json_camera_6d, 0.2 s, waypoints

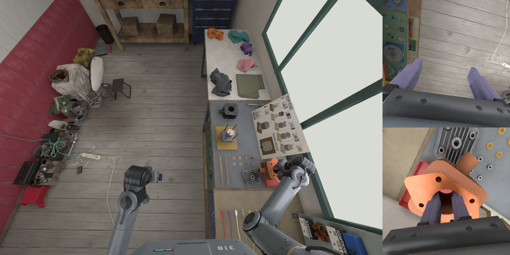R 531 266 798, 0 41 91, -70 -65 29, 26. L -203 266 669, 0 40 92, -100 2 -1, 94. Base. Head -2 66. Camera 1008, 0 -40 -92
{"right": {"position": [0.531, 0.266, 0.798], "rotation": [-0.712, 0.640, -0.288, -0.702, -0.652, 0.287], "gripper": 0.026}, "left": {"position": [-0.203, 0.266, 0.669], "rotation": [0.026, 0.915, -0.402, -1.000, 0.024, -0.010], "gripper": 0.094}, "base": [0.000, 0.000, 0.000], "head": [-0.027, 1.156]}

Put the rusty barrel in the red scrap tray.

{"right": {"position": [0.579, 0.276, 0.803], "rotation": [-0.713, 0.642, -0.281, -0.701, -0.653, 0.288], "gripper": 0.035}, "left": {"position": [-0.201, 0.265, 0.670], "rotation": [0.027, 0.915, -0.402, -1.000, 0.025, -0.009], "gripper": 0.094}, "base": [0.000, 0.000, 0.000], "head": [-0.027, 1.156]}
